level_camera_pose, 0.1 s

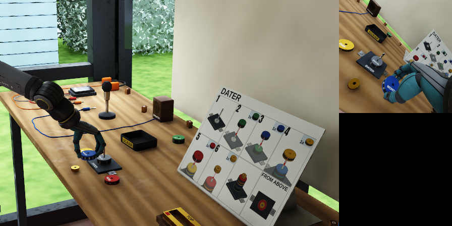R -217 574 1276, 0 100 0, 93 0 38, 36, tips 13 14 105, 20 63 105, 5 64 105. Base. Camera 1459, 1 33 94, 100 -4 0
R446644569500600500593500538036t500500500i500500500m500500500 B500500500

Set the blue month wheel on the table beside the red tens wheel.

R445655567500600500593500538022t501514498i499493499m500493498
